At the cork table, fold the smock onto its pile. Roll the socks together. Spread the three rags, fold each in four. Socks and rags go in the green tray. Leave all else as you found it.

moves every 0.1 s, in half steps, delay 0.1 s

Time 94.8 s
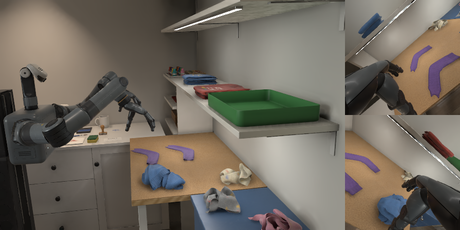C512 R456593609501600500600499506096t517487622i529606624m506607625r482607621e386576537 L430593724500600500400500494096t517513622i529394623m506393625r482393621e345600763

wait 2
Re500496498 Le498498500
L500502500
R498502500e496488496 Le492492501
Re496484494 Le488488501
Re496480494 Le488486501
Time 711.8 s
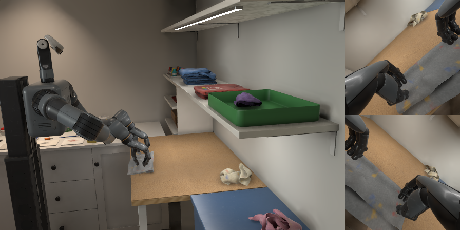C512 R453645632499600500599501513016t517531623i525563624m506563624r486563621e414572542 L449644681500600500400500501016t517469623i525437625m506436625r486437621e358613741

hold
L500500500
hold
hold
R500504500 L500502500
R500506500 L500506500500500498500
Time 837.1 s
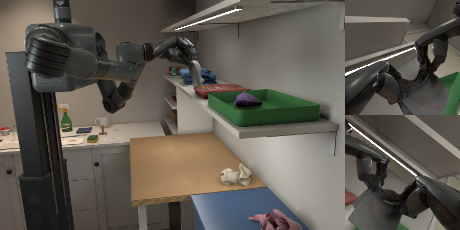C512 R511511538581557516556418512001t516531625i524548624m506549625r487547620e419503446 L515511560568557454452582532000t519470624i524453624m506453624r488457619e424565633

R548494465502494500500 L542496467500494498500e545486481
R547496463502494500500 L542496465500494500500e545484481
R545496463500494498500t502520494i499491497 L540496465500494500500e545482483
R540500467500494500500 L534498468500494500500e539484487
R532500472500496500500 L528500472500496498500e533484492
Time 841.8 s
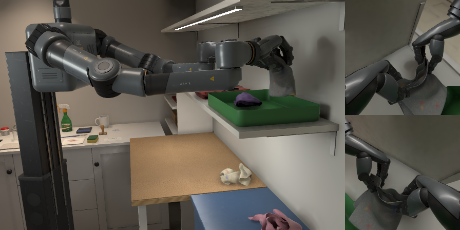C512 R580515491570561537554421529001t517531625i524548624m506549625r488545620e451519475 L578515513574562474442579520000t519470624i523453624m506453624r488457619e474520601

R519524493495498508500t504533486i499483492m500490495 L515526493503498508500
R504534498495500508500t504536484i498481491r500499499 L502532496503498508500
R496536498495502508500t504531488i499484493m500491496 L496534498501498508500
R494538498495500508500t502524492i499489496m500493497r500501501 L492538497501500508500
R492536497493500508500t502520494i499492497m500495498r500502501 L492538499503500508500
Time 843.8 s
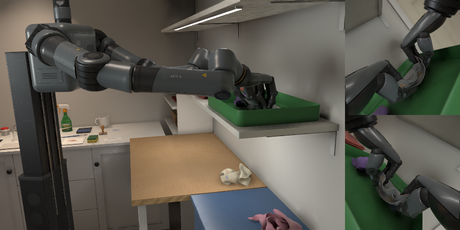C512 R564546487535592519580461545000t517532625i524549624m506548625r488543619e443513463 L561546508537592487412539528000t519470624i524453624m506453624r488457619e468526594

R480506495493500514500e497488492 L482506501505498514500e504488496
R486502493493500510500 L486502501505498510500
R492500493 L492500499504500506500
hold
hold
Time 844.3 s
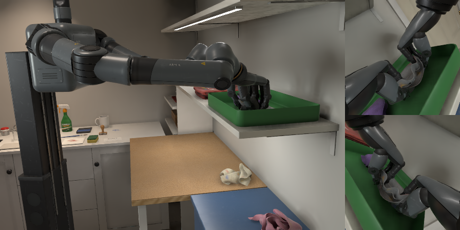C512 R559548486525596514584472547000t517532625i524549624m506548625r488543619e441510460 L556548508526596491409528529000t519470624i524452624m506453624r488457619e469523593

hold
R498502498 L500502504
R496504498 L500504504
R496504496 L498504504
R496504496500502502500 L498504504
L500504504
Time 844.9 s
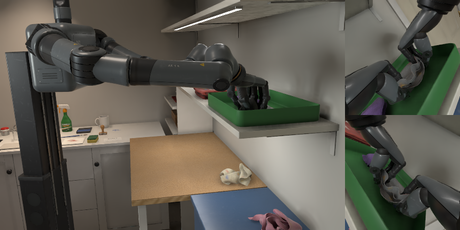C512 R558549486524596513584472547000t517532625i524549624m506548625r488543619e441510460 L555548508526596491408527530000t519470624i524452624m506453624r488457619e469524593

R500500496498500500500
hold
hold
R500500500500500500500 L500500500
hold
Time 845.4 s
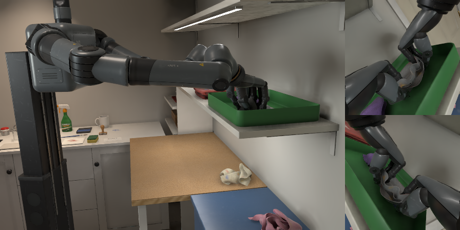C512 R557549486524596513584473546000t517532625i524549624m506548625r488543619e440510460 L555549508526596491408527530000t519470624i524452624m506453624r488457619e469524593

hold
hold
hold
R500500500 L500500500
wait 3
Rt504535485
Rt503528489i499488495m500495497r500505501 Lt501472489i499510495m500503497r500495501
Rt501511496i500504500m500508500r499510501 Lt499488496i501493501m500491500r499490501
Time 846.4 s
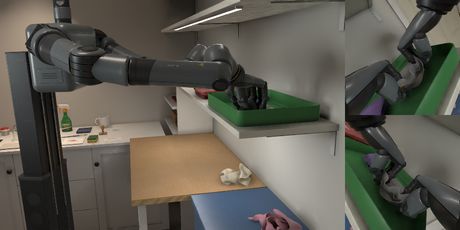C512 R557549486524596513584473546000t517532625i524549624m506549625r488543619e440510459 L555549508526596492408527529000t519470624i524453624m506453624r488457619e469524593

Rt500497499i501514501m500515500r498520502 Lt498501499i501484501m500487501r498480502
Rt500494499i502517500r499516501 Lt498504500i501484501m500483501
Rt500490500i502516499m500512500r499510500 Lt499508500i501485499m500486500r499490501
Rt500495500i501507499m500506500r499506500 Lt500505501i501494500m500493500r499494500
Ri500501500m500502500 Lt500502500
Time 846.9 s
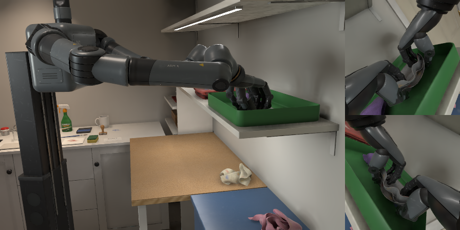C512 R557550486524596513584473546022t517527623i525567624m506565625r486563620e440510459 L555549508526596492408527530022t517472623i525433625m506434624r486437621e469524593

Li500502500m500501500
Lt500499500
hold
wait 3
R500496498 L502496502
R502490494 L502492504
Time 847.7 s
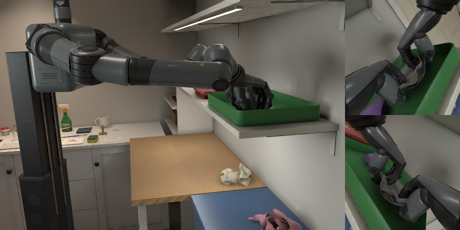C512 R557549486524596513584473546023t517527623i525566625m506566625r486566621e440510459 L555549508526596492408527530022t517473624i525434625m506434624r486434621e469524593

R503484492 L502486506500500498500
R498482496 L500482504
R496476496 L498476504
R496472496500498498500 L494472506498500498500
R494472494 L491472507e511496519
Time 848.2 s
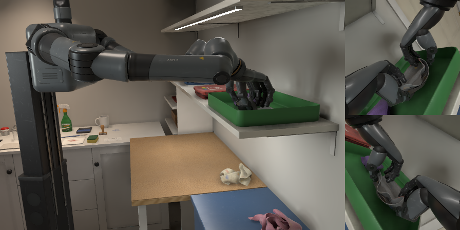C512 R557544484524596513584473546023t517527623i525566625m506566625r486566621e440508459 L555544509527596491409528530022t517473624i525434625m506434624r486434621e470523594

R493474491502500496500 L491472507498500496500e516488525
R491472491502500494500 L489470507498500494500e518486527
R488474493502500494500 L487474509498500496500e516488529
R487476491504500494500 L485474507498500496500e510494525
R487476489504500494500 L485474507498500494500e510492525
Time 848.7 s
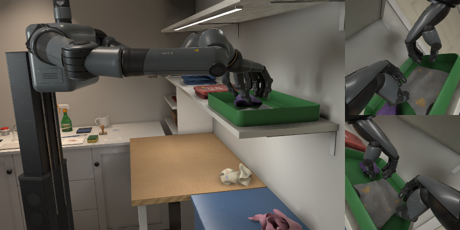C512 R555537482528595515583468546023t517527623i525566625m506566625r486566621e437506456 L552537511531595490410533529022t517473624i525434625m506434624r486434621e473521601

R487476489504500494500 L485476509499500492500e512490529
R487476489504500494500 L485476509497500492500e510494527
R487476489504500494500 L483478511496500494500
R487478489505500492500 L483478511498500494500
R487482491503500492500 L485480509499500492500
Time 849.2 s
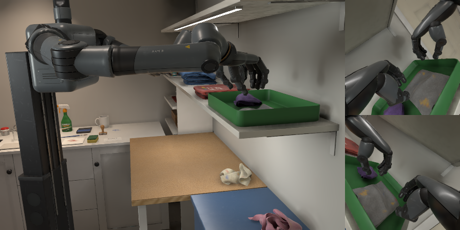C512 R552531480533593518581462545023t517527623i525566625m506566625r486566621e432506452 L548531513537592488412539528022t517473624i525434625m506434624r486434621e476520607

R489486491502500494500 L485486507498500494500e493516508
R490488493504500496500 L488490505498500496500e494516504
R492492495502500496500 L492492503498500496500
hold
hold
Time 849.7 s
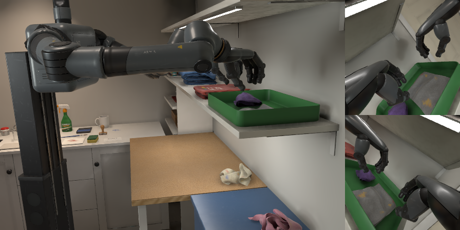C512 R549527478538590521579456544023t517527623i525566625m506566625r486566621e427507450 L545527515542590486415544527022t517473624i525434625m506434624r486434621e475523610

hold
hold
R490498499502502500500t500497500i500503500m500503500r500503500 L490498501500502498500t500503500i500497500m500497500r500497500
R476496500502502498500t500492500i501509500m500509500r499509500 L480496505t500508500i501492500m500492500r499492500
R460496503502504496500t500489500i501511500m500512500r499511500 L467496510498504496500t500512500i501489500m500489500r499489500
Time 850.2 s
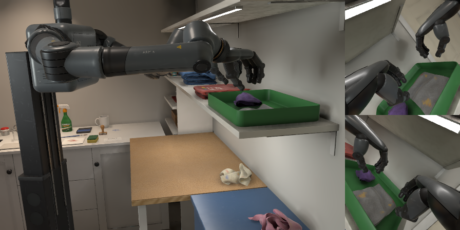C512 R548527478539590521579456543026t517526623i525568625m506567625r486568621e426506449 L544526515543589486415545528025t517474624i525432625m506432624r486432621e475523611

R447494506502506496500 L455496513496504494500t500509500i501491500
R435494512502508494500 L444496520497504492500
R427492517504508494500 L436496526499506492500
R422496521504506496500 L434496534498506494500
R428498525502506498500 L435498540498504496500e487522547
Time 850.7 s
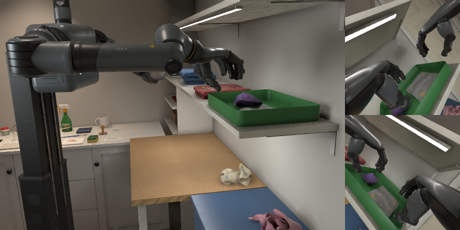C512 R532525480545587520579451537046t517516623i526577625m506578625r485578621e409502442 L530525520548586482420551531045t517484624i526422625m506422625r485422621e472530619

R438502530 L441502548e485518549
R448506533 L448506555e483520549
R458514535500500504500 L454514559502498504500e479522551
R466520536500500506500 L460522561504498506500e476520553
R471524538497498508500 L466526564504498506500
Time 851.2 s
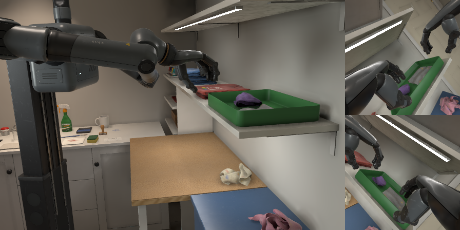C512 R516527489545587519580451534046t517516623i526578625m506578625r485578621e395491440 L515527534548586481420552531045t517484624i526422625m506422625r485422621e468536632

R477528541497498508500 L471528566503498508500
R483528545497500508500 L477530569503498508500
R487528547498500506500 L482530563503498508500
R493522540498498504500e524482504 L489522545504498506500
R496514524498498504500e520476505 L494514524
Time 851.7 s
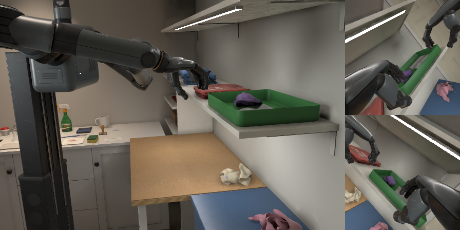C512 R511535501539590518583457536046t517516623i526578625m506578625r485578621e397485441 L508535552543589484417546531045t517484624i526422625m506422625r485422621e458541648

R499508510e515468509 L497510512502498502500
R499508510500498502500e517462509 L497508510502498504500e497496512
R497508512e521462513 L497508512
R497506510498500502500e517458513 L497508516e495502508
R497504512e517460513 L497506516500500502500
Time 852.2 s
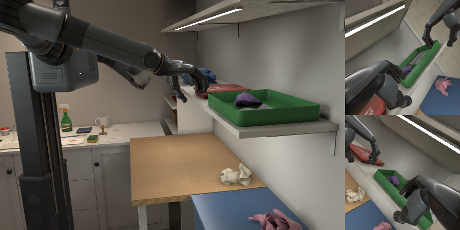C512 R511538504538591518583458537046t517516623i526578625m506578625r485578621e402476443 L507538555541590485415543531045t517484624i526422625m506422625r485422621e456541653

R497508516500500502500e519466513 L497508516
R497510512500500502500e517466515 L497508514502498502500
R497512514498500502500e527460518 L497512518502498504500
R496520524498498504500 L496518530502498506500
R496524530496498504500 L496522536502498506500
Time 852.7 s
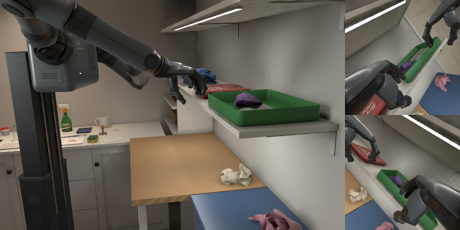C512 R510540509536592518583460538046t517516623i526578625m506578625r485578621e408466447 L506540560538591486414541530045t517484624i526422625m506422625r485422621e453541657

R498520528496498504500 L498520534502498504500
R499512518 L498514524502498502500
R498508506
hold
hold
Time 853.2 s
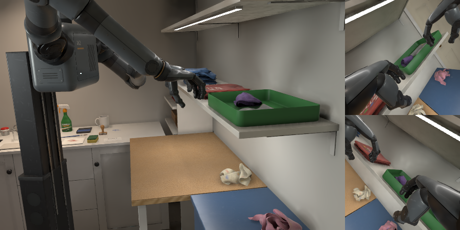C512 R509544514534593516584462540046t517516623i526578625m506578625r485578621e417458452 L505544567536593488412538530045t517484624i526422625m506422625r485422621e448541663

hold
hold
hold
R500498506 L502500504
L500500502
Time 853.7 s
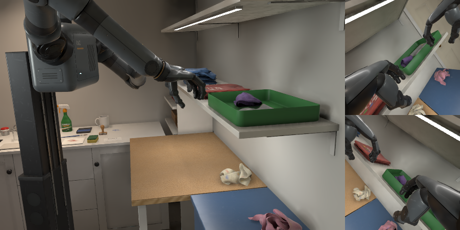C512 R509544514534593516584462540046t517516623i526578625m506578625r485578621e417458452 L505544566536593488412538530045t517484624i526422625m506422625r485422621e448541663

hold
L500500500
hold
hold
R500504502e498508498 L500504502
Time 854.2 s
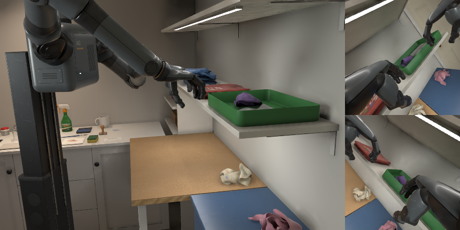C512 R509544514534593517584462540046t517516623i526578625m506578625r485578621e417458453 L505544567536593488412538530045t517484624i526422625m506422625r485422621e448541663

R500512500e498516498 L500510500e502508500
R500520500e498522498 L500520500e502518500
R500528498e500530500 L500528498e502528500
R500536500e500538500 L500536500e500538500
R500544500e502542500 L500542500e498542500
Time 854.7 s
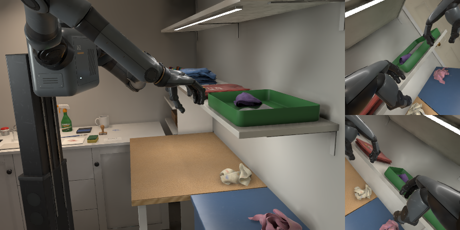C512 R509549514534593517584462540046t517516623i526578625m506578625r485578621e417462452 L505549567536593488412538530045t517484624i526422625m506422625r485422621e448544663

R500552500e506546500 L500550500e496544502
R500550500e506546500 L500552500e496544502
R500542500e502542500 L500544500e498542502
R500540500e500540500 L498540500e500540500
R500540500e500540500 L498538500e500540500
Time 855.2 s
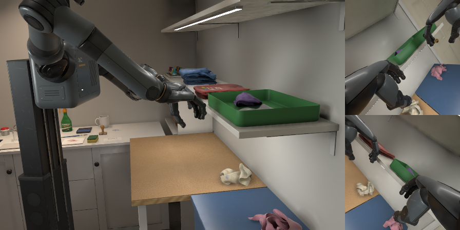C512 R509562514534593517584462540046t517516623i526578625m506578625r485578621e418474452 L505562567536593488412538530045t517484624i526422625m506422625r485422621e447556663

R498538502e498540500 L500538500e502540500
R500538502e498540500 L500538500e502540500
R500542500e500542500 L500542502e500542500
R500544500e500544500 L500544500e498544500
R500542500e500542500 L500542500e500542500
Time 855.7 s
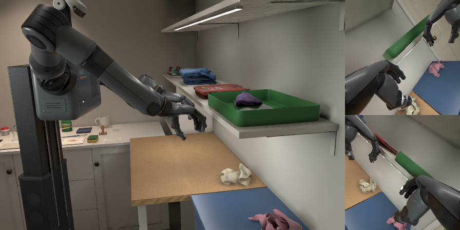C512 R509574514534593516584462540046t517516623i526578625m506578625r485578621e418486452 L505574567536593488412538530045t517484624i526422625m506422625r485422621e447567664

R500540500e500540500 L500540500e500540500
R500540500e500540500 L500538500e500540500
R498538500e498540500 L500538500e500540500
R498540500e498540500 L500540500e500540500
R500538500e498540500 L498540500e500540500
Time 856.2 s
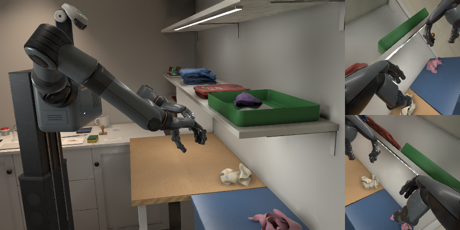C512 R509585514534593517584462540046t517516623i526578625m506578625r485578621e418497452 L505585567536593488412538530045t517484624i526422625m506422625r485422621e447579664

R500540500e500540500 L498540500e500540500
R500540500e500540500 L500540500e500540500
R500540500e500540500 L500540500e500540500
R500538500e500540500 L500538500e500540500
R500538500e498538500 L500536500e500538500
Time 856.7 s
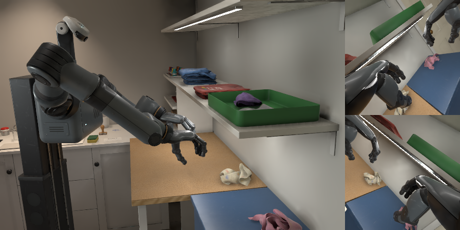C512 R509597514534593517584462540046t517516623i526578625m506578625r485578621e418508452 L505597567536593488412538530045t517484624i526422625m506422625r485422621e447590664

R500538500e500538500 L500538500e500538500
R500538500e500538500 L500538500e500538500
R500536500e498538500 L500538500e500538500
R500538500e500538500 L500538500e500540500
R500536502e498538500 L500536500e502538500
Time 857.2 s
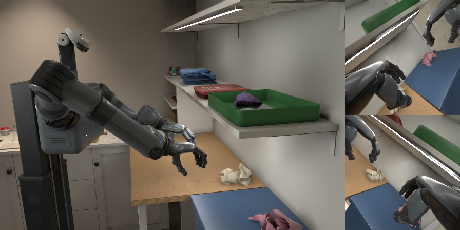C512 R509607514534593517584462540046t517516623i526578625m506578625r485578621e418519452 L505607567536593488412538530045t517484624i526422625m506422625r485422621e447601663

R500530500e494536500 L500528502e504536498
R498520500e492528499 L500520502e504530498
R500510500e496516500 L498512500e504516498
R500504500
hold
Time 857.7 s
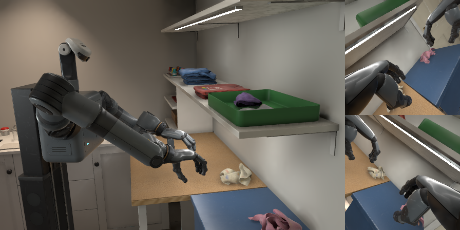C512 R510613514534593517584462540046t517516623i526578625m506578625r485578621e417527452 L505613567536593488412538530045t517484624i526422625m506422625r485422621e448609663

hold
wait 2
L503502510500500502500
L508504523
L512506535
L517508547
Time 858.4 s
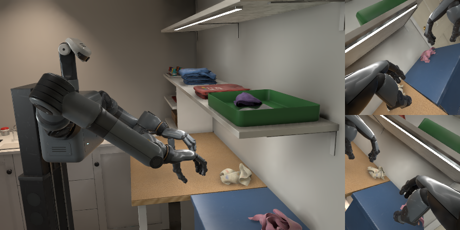C512 R509613514534593517584462540046t517516623i526578625m506578625r485578621e417527452 L506613568535593488412537530045t517484624i526422625m506422625r485422621e447608665

L522510560500500502500
L525514568
L527516572502500502500
L527518574502500502500e459456549
L529518572502500502500
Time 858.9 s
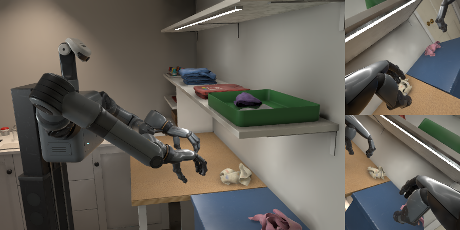C512 R509613514534593517584462540046t517516623i526578625m506578625r485578621e417527452 L512617585533594488411535530045t517484624i526422625m506422625r485422621e436601678

L529518570500500504500
L529520570500498504500
L529520570502498504500
L531522570502500504500
L531522568502500504500
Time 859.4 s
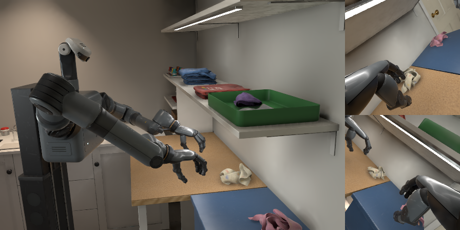C512 R509613514534593517584462540046t517516623i526578625m506578625r485578621e417527452 L520622604530595489410532530045t517484624i526422625m506422625r485422621e427590688

L532524566502500504500e491464513
L532526564504500504500
L526522556502500504500
L521518548502498504500
L518514535502498504500
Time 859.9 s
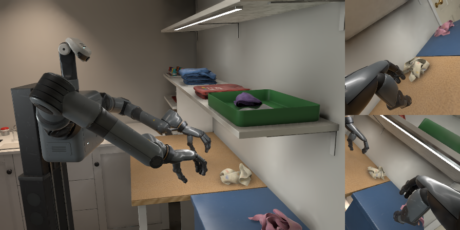C512 R509613514534593517584462540046t517516623i526578625m506578625r485578621e417527452 L529629622526596491409528531045t517484624i526422625m506422625r485422621e424581691

L512510523
L505506512
hold
L500500500
hold
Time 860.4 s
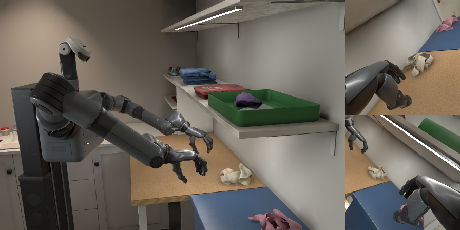C512 R509613514534593517584462540046t517516623i526578625m506578625r485578621e417527452 L531631628524597491408526531045t517484624i526422625m506422625r485422621e424580692

hold
R502500504 L500500500
R507498513498496498500e510502503
R514498523496492494500e518508503
R522498536495490492500e530510506
R527498550493488489500e539514511
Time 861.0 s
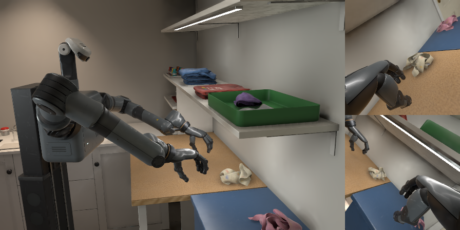C512 R511613517535592516582461543046t517516623i526578625m506578625r485578621e419528453 L531631628524597492408526531045t517484624i526422625m506422625r485422621e425580692

R532498562493486485500e547522513
R535500575493484483500e555532516
R536500587493486481500e561542518
R534502596495488482500e563556520
R531504600497490484500e561570520
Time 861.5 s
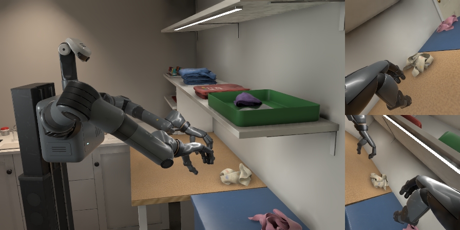C512 R520612535545588515570455556046t517516623i526578625m506578625r485578621e434534457 L531631628524597492408526531045t517484624i526422625m506422625r485422621e425580692

R529506600499492486500e559582524
R525508598499496490500e551594523
R520510590e542604527
R515514577500502500500e532612530
R512518565502504506500e520616531
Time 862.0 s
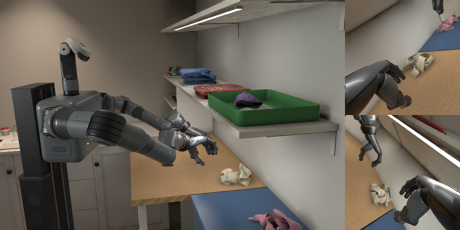C512 R529614561552584516562450561046t517516623i526578625m506578625r485578621e449556465 L532631628524597492408526530045t517484624i526422625m506422625r485422621e425580692

R507524551501506512500e510612533
R503528538501504516500e500606534
R500530526503502518500e490600533
R495530520503500518500e482590529
R491530511503498518500e480578529
